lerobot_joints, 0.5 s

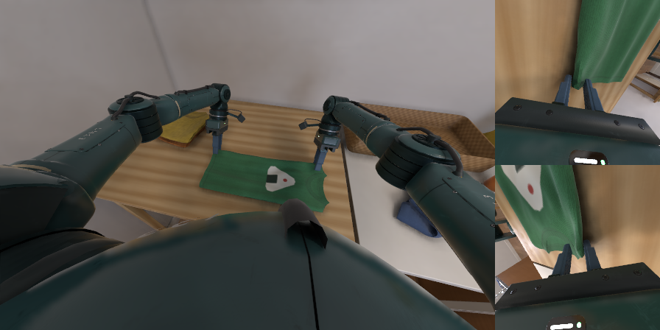R joints 74 2 -89 21 94 -104 -72, 523 -140 788, -50 1 -86, 86 4 -50, 24. L joints 73 22 -88 41 93 -104 -68, 509 247 787, -50 0 -87, -87 -4 50, 24. Torso joints 355. Base. Head 14 53. Camera 102 18 1275, 59 15 -79, 25 -97 0
{"right_j1.pos": 74.1, "right_j2.pos": 2.2, "right_j3.pos": -89.1, "right_j4.pos": 21.3, "right_j5.pos": 94.3, "right_j6.pos": -103.8, "right_j7.pos": -72.4, "right_grip.pos": 22, "left_j1.pos": 73.1, "left_j2.pos": 22.0, "left_j3.pos": -87.8, "left_j4.pos": 41.0, "left_j5.pos": 92.7, "left_j6.pos": -103.6, "left_j7.pos": -68.2, "left_grip.pos": 22, "t1.pos": 355.4, "forward.pos": 0.0, "left.pos": 0.0, "turn_left.pos": 0.0, "pan.pos": 14.2, "tilt.pos": 52.6}

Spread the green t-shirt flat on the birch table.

{"right_j1.pos": 75.2, "right_j2.pos": 5.5, "right_j3.pos": -88.5, "right_j4.pos": 28.2, "right_j5.pos": 93.9, "right_j6.pos": -102.2, "right_j7.pos": -68.9, "right_grip.pos": 22, "left_j1.pos": 73.9, "left_j2.pos": 24.0, "left_j3.pos": -86.9, "left_j4.pos": 44.8, "left_j5.pos": 92.4, "left_j6.pos": -102.5, "left_j7.pos": -66.6, "left_grip.pos": 22, "t1.pos": 355.4, "forward.pos": 0.0, "left.pos": 0.0, "turn_left.pos": 0.0, "pan.pos": 14.2, "tilt.pos": 52.6}
